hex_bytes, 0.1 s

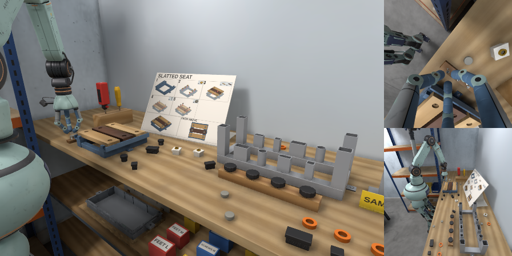R -519 298 938, 0 100 -1, 47 1 88, 16, tips 0 -16 147, 14 8 147, -14 8 147. Base. Camera 354, 0 30 95, 100 2 0

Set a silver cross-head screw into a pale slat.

800801867800800800E33800800800800800800800800800800800800
